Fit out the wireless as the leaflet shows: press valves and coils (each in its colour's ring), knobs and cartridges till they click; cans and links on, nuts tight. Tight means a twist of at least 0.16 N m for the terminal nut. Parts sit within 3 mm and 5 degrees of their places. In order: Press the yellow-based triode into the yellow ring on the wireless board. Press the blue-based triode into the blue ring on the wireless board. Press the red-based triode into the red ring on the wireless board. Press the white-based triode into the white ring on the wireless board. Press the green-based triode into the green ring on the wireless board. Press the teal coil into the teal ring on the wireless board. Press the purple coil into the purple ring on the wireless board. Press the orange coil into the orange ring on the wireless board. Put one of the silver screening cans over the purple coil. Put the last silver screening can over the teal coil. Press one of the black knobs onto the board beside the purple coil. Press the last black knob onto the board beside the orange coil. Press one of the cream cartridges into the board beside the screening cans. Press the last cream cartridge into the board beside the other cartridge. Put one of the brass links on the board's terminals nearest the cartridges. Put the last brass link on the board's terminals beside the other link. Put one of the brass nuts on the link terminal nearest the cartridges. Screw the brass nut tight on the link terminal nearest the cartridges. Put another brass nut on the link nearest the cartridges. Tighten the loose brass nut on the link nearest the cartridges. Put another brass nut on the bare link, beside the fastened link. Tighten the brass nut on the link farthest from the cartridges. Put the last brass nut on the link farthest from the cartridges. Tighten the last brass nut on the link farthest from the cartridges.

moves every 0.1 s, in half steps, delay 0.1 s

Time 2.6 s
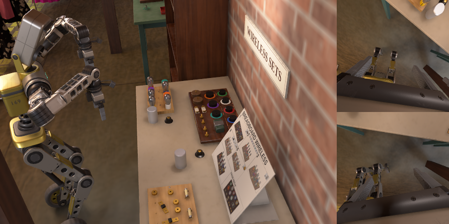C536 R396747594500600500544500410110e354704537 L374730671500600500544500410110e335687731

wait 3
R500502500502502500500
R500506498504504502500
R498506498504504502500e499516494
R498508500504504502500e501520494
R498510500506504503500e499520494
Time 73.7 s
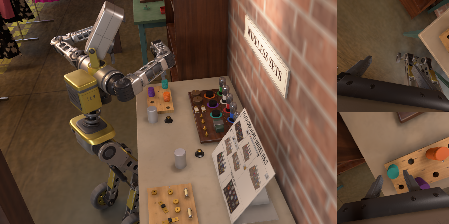C536 R468785735511599499492499400056e476720666 L380764764500600500563500422110e311727756

hold
hold
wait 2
R502514500502500500500
R504530498
R506548497
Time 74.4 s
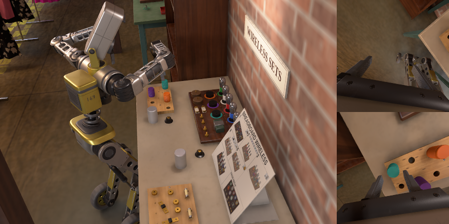C536 R468788735511599499492500400056e476721666 L380764764500600500563500422110e311727756

R506556499
R504546500
R502530500
R502514498
hold
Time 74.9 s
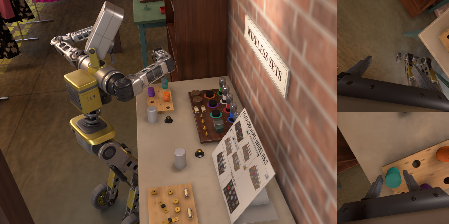C536 R469798735511599499492500400056e476727666 L380764764500600500563500422110e310727756

R500500500
R500500502500500502471
hold
R500500500500500500500
hold
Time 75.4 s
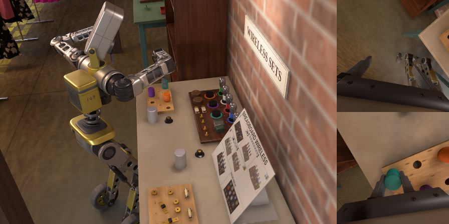C536 R469799735510600499492500400036e476727666 L380764764500600500563500422110e311727756

hold
hold
R500482500e500482498
R502462498
R514438485
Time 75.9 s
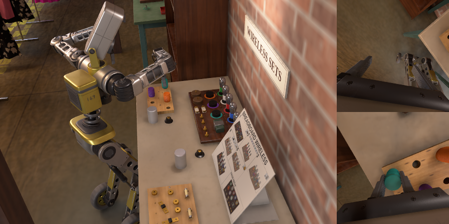C536 R469794735510599499492500400036e476724666 L380764764500600500563500422110e310727756

R527424469
R548436445
R562462426
R571484419
R571494419
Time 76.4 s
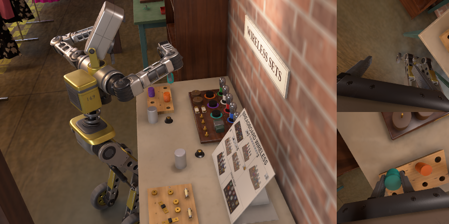C536 R485781717510599500492501400036e489715649 L380764764500600500563500422110e310727756

R571496417
R573498417
R573498417
R573498417e521496416
R573496417e515496419
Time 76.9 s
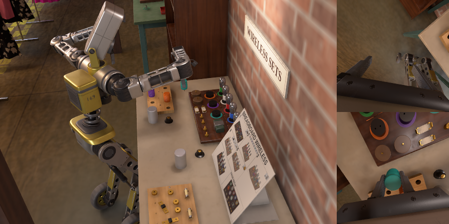C536 R503780696510599500492501400036e498714625 L380764764500600500563500422110e310727756

R571496417500500502500e510502421
R571498417e506504424
R573498417
R573498417
R571496417
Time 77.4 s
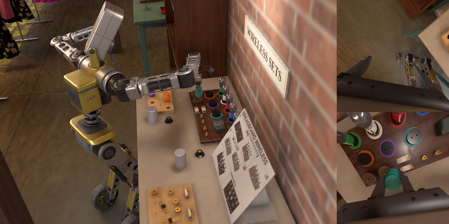C536 R523779673509600500492501400036e500715604 L380764764500600500563500422110e310727756

R571496419
R571500421
R560518432
R546534449
R525536472
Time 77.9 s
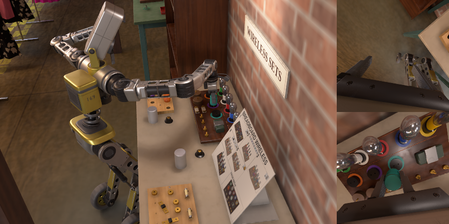C536 R541784653509600500492500400036e498719592 L380764764500600500563500422110e310727756

R507530491
R500516500
hold
hold
hold
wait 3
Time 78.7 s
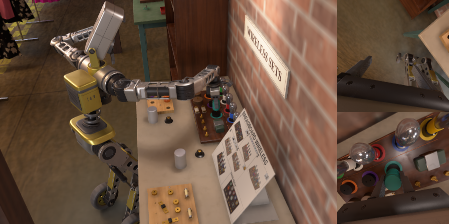C536 R541787652509600500492500400036e498721592 L380764764500600500563500422110e310727756

R502502500
R502506500498500500500
R500510500
R500510500
R500510500
R500512500e500496502
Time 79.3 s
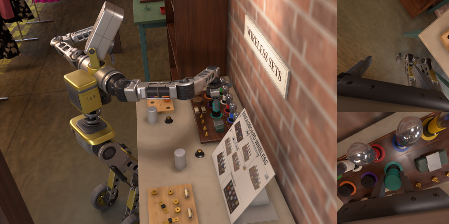C536 R541789653510600499492500400036e499722593 L380764764500600500563500422110e310727756

R500512500
R500510500
R500512500
R500512500
R500510500
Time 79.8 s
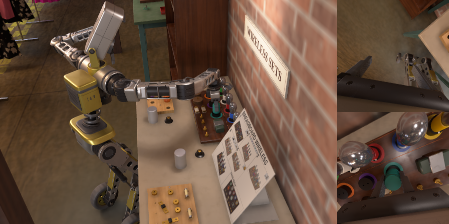C536 R541792652510600499492500400036e499722593 L380764764500600500563500422110e310727756

R500512500
R500518500
R500522500500500500500
R500528500
R500532500
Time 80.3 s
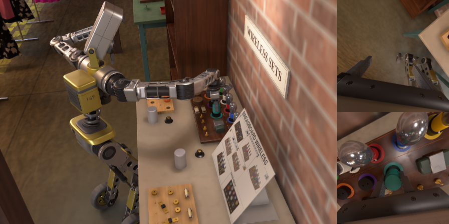C536 R541792652511599499492500400036e499722593 L379764763500600500563500422110e310727756

R500538500
R500540500
R504504500
R502504502
R502504502
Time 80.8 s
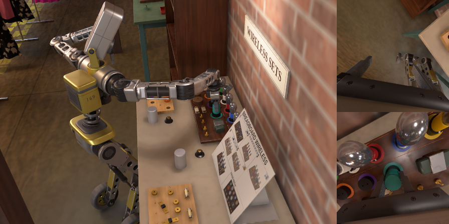C536 R541792652510599499492500400036e499722593 L380764763500600500563500422110e310727756

hold
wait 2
R500500502
R500496502
R500494502
hold
